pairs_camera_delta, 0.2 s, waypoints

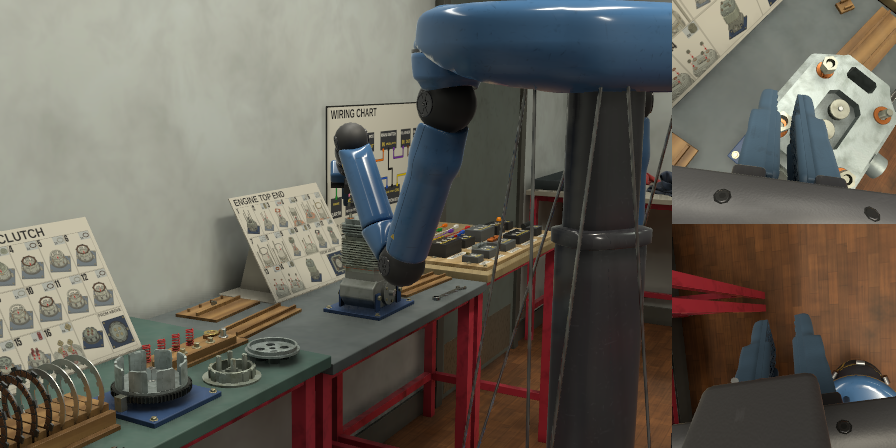R 653 65 2187, 7 76 65, 89 25 -38, 17. L 35 -62 2107, 1 58 81, 100 0 -1, 12. Base. Camera 1349, 0 -99 -17

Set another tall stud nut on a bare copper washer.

R: position x=+0 y=+0 z=+0 | L: position x=+1 y=+10 z=+2 rotation rx=+0.2 ry=+0.9 rz=+0.2 grip=-12 | base forward=+0 left=+0 turn_left=+0.0
